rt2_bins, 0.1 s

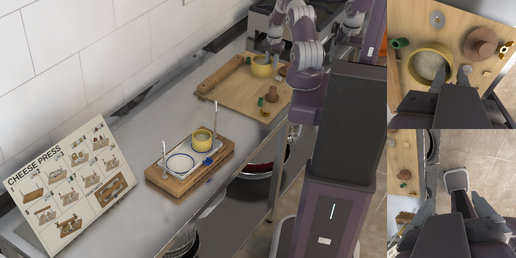R 283 47 299, 0 0 -100, 0 -100 0, 94. L 529 355 74, -1 0 -100, -28 -96 0, 30. Base. Camera -1521 171 1361, 74 20 -64, 27 -96 0

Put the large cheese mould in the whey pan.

0 128 128 128 128 128 128 0 128 128 127 128 127 128 255 128 128 128
